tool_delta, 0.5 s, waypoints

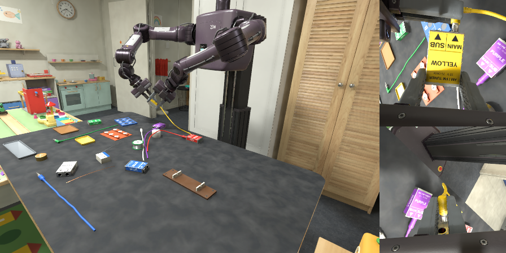R -194 259 1140, 64 76 10, 75 -65 11, 11. L -181 251 1051, -65 71 25, 75 65 10, 44. Base. Camera 402, 1 33 94, 100 -3 0

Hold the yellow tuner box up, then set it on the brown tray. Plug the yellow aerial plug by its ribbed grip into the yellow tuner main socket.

R486501498500498499489 L508498502501502498490 B500500500
